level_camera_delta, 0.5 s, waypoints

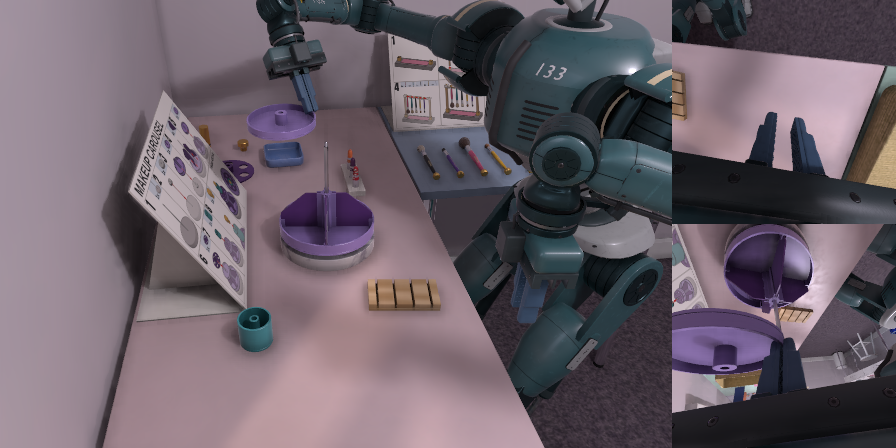R -52 420 1029, 31 79 -52, 87 -2 50, 1. L 226 461 503, -1 100 0, 0 0 -100, 17. Base. Camera 1441, 0 56 83, 100 0 0

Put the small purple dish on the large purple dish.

R586513455498500502499 L500500500
